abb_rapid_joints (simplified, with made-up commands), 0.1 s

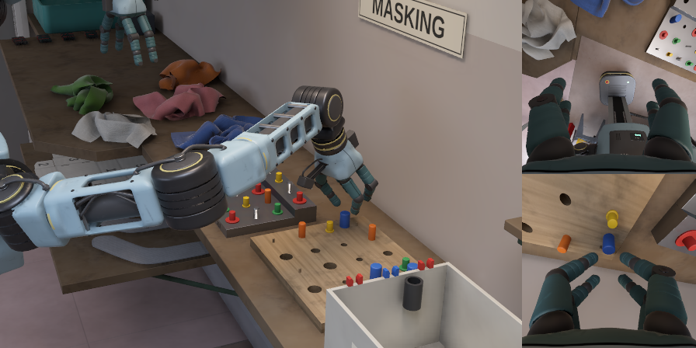R joints 116 59 -109 74 -85 72 104, 620 -413 72, 44 0 -90, 0 100 0, 28, tips 18 -22 131, 19 22 131, -19 21 131, -19 -22 131. L joints 148 5 -134 51 -27 107 -59, 487 103 271, 0 0 -100, 0 -100 0, 112, tips 19 66 131, 19 -66 131, -19 -66 131, -19 66 131. Torso joints 472. Base. Camera -342 -1242 667, 61 68 -40, 75 -67 0
T_ROB_R: MoveAbsJ [116.2,58.6,-108.6,73.7,-84.7,72.3,104.3], v10, fine, tool0;
T_ROB_R: g_MoveTo 27.8;
T_ROB_R: Set_thumb [18.1,-21.9,131.4];
T_ROB_R: Set_index [18.6,22.1,130.7];
T_ROB_R: Set_middle [-18.6,21.4,131.2];
T_ROB_R: Set_ring [-18.6,-21.6,130.7];
T_ROB_L: MoveAbsJ [147.6,5.0,-134.2,50.5,-27.1,106.6,-58.8], v10, fine, tool0;
T_ROB_L: g_MoveTo 111.7;
T_ROB_L: Set_thumb [18.6,66.1,131.0];
T_ROB_L: Set_index [18.6,-66.1,131.0];
T_ROB_L: Set_middle [-18.6,-66.1,131.0];
T_ROB_L: Set_ring [-18.6,66.1,131.0];
Set_torso [472.4];
Set_base [0.0,0.0,0.0];

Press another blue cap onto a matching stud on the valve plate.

T_ROB_R: MoveAbsJ [116.2,58.7,-108.6,73.7,-84.8,72.3,104.3], v10, fine, tool0;
T_ROB_R: Set_index [18.6,22.3,130.6];
T_ROB_R: Set_middle [-18.6,21.7,131.3];
T_ROB_R: Set_ring [-18.6,-21.9,130.4];
Set_base [0.0,0.2,0.0];
